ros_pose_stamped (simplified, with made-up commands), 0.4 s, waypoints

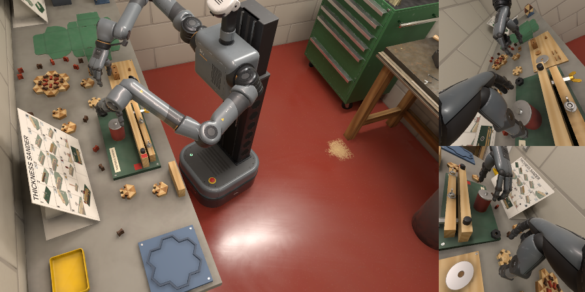R 537 -257 149, 1 0 -100, 87 50 1, 40, tips 17 7 123, 27 85 125, 6 44 75, -13 41 66. L 599 -29 143, -1 0 -100, -17 99 0, 87, tips 17 5 124, 28 -98 125, 6 -99 125, -17 -99 121. Base. Camera 878 949 1230, -41 -45 -80, -80 59 8
right_pose: {position: {x: 0.5367, y: -0.2575, z: 0.1495}, orientation: {x: 0.501, y: 0.865, z: 0.004, w: 0.003}}
right_gripper: {position: 0.0402}
right_thumb: {thumb_x: 0.0168, thumb_y: 0.0073, thumb_z: 0.1233}
right_index: {index_x: 0.0270, index_y: 0.0846, index_z: 0.1249}
right_middle: {middle_x: 0.0056, middle_y: 0.0435, middle_z: 0.0749}
right_ring: {ring_x: -0.0131, ring_y: 0.0406, ring_z: 0.0664}
left_pose: {position: {x: 0.5993, y: -0.0293, z: 0.1427}, orientation: {x: 0.084, y: -0.996, z: 0.000, w: 0.003}}
left_gripper: {position: 0.0874}
left_thumb: {thumb_x: 0.0169, thumb_y: 0.0050, thumb_z: 0.1236}
left_index: {index_x: 0.0283, index_y: -0.0983, index_z: 0.1249}
left_middle: {middle_x: 0.0056, middle_y: -0.0994, middle_z: 0.1245}
left_ring: {ring_x: -0.0173, ring_y: -0.0989, ring_z: 0.1210}
base: {forward: 0.0000, left: 0.0000, turn_left: 0.000}

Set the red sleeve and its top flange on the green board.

right_pose: {position: {x: 0.5332, y: -0.2623, z: 0.1495}, orientation: {x: 0.531, y: 0.847, z: -0.001, w: 0.002}}
right_gripper: {position: 0.0404}
right_thumb: {thumb_x: 0.0169, thumb_y: 0.0076, thumb_z: 0.1233}
right_index: {index_x: 0.0267, index_y: 0.0848, index_z: 0.1248}
right_middle: {middle_x: 0.0056, middle_y: 0.0435, middle_z: 0.0750}
right_ring: {ring_x: -0.0133, ring_y: 0.0408, ring_z: 0.0658}
left_pose: {position: {x: 0.6005, y: -0.0277, z: 0.1367}, orientation: {x: 0.086, y: -0.996, z: 0.003, w: 0.001}}
left_gripper: {position: 0.0876}
left_thumb: {thumb_x: 0.0170, thumb_y: 0.0053, thumb_z: 0.1235}
left_index: {index_x: 0.0284, index_y: -0.0985, index_z: 0.1249}
left_middle: {middle_x: 0.0056, middle_y: -0.0995, middle_z: 0.1245}
left_ring: {ring_x: -0.0177, ring_y: -0.0993, ring_z: 0.1211}
base: {forward: 0.0002, left: 0.0000, turn_left: 0.001}
